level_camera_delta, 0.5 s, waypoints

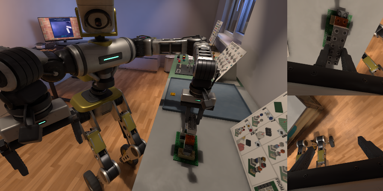R -211 295 226, 0 100 0, -70 0 -71, 110. L 193 370 434, 0 100 1, -96 0 27, 31. Base. Camera 520, 0 51 86, 100 -1 0

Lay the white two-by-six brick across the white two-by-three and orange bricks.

R500500500 L500510500499500500489 B500500500
